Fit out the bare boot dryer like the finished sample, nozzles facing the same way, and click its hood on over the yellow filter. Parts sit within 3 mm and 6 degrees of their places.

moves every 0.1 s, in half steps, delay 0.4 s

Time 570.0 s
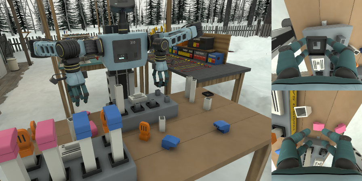C523 R433573401501600502436499577037t519472631i519525630m481525630r481475630e380523454 L530585472501600500535500406045t519530630i519469631m481469631r481531631e589515517

R500516494
R500504500498500499500
hold
hold
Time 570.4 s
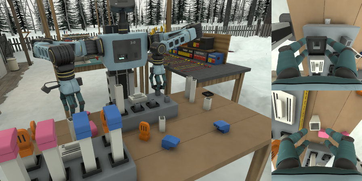C523 R433578391499600501432499574045t519469631i519530631m481530631r481470631e384523450 L528588473501600500540500408045t519530630i519469631m481469631r481531631e589516516

hold
hold
R503498503
L503500503
hold
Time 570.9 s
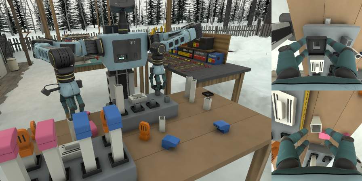C523 R433579391500600500432500574045t519469631i519530631m481530631r481470631e384524450 L528589473501600500540500408045t519530630i519469631m481469631r481531631e589517516

hold
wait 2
R503506503 L502506501502502501500
R503516503 L502512501
R503534503 L502520501501502503500
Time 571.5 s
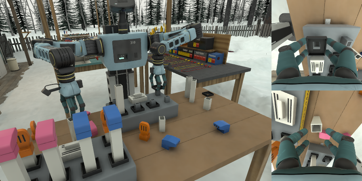C523 R433579391500600500432500574045t519469631i519530631m481530631r481470631e384524450 L528589473501600500540500408045t519530630i519469631m481469631r481531631e589517516

R501544503 L502524501
R501546503 L502530501
R500540504t500506500i500494500m500494500r500506500 L501536503
R500530504t500502500i500497500m500497500r500503500 L499538502
R501520503t500509498i500486497m500486497r500514497 L499536504t500484497i500526493m500525493r500476493
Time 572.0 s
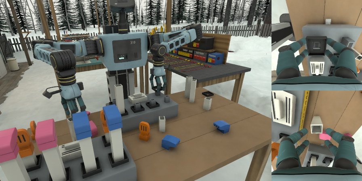C523 R433584391500600500432500574045t519469631i519530631m481530631r481470631e385525450 L528592473500600501539501408045t519530630i519469631m481469631r481531631e589518515

R499510502t500505500i500495500m500495500r500505500 L501528503t500495499i500509498m500509498r500491498
Ri500495500m500496500r500504500 L501518503t500501500i500499500m500499500r500501500
Rt500501500i500497500m500498500r500502500 L501510503t500503500i500497500m500497500r500503500
R501500503t500509497i500483494m500485495r500515495 Lt500505500i500495500m500495500r500505500
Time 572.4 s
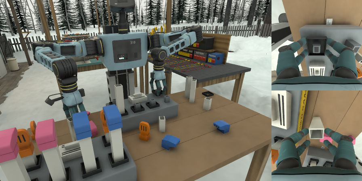C523 R433590391500600500432500574036t519474631i519526631m481526631r481475631e385527450 L528598472500600501539501408046t519530630i519468631m481469631r481531631e589521514

Rt500517493i500472488m500474489r500526489 Lt500507500i500493500m500493500r500507500
R501496503t500520492i500470486m500474487r500526487 L501496503i500495500m500495500r500508500
R506476502500498500500t500521492i500468485m500481490r500519490 L501476503e499484504
R513452500500496500500m500486493r500514493 L504454501500502500500
